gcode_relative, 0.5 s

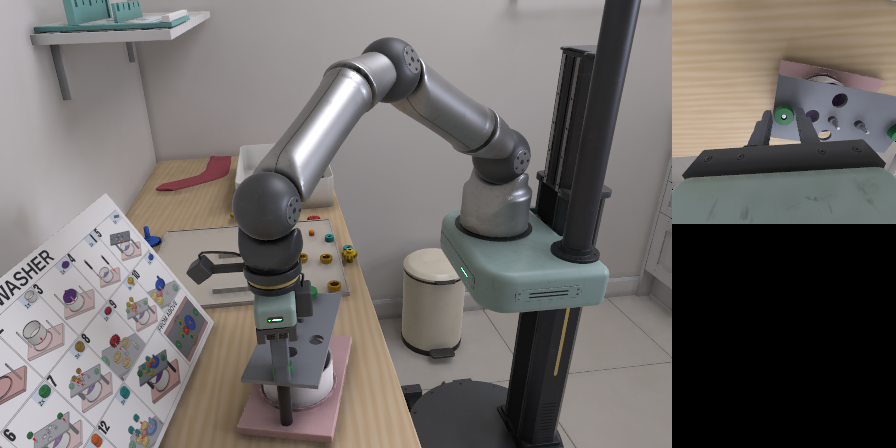R 512 450 922, 0 0 -100, 0 -100 0, 34. Base. Camera 489 995 1372, -9 -90 -42, -99 11 -3

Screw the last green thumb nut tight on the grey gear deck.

G91 G1 X0.2 Y0.1 Z-0.2 A0.0 B-0.1 C64.5 S33.9
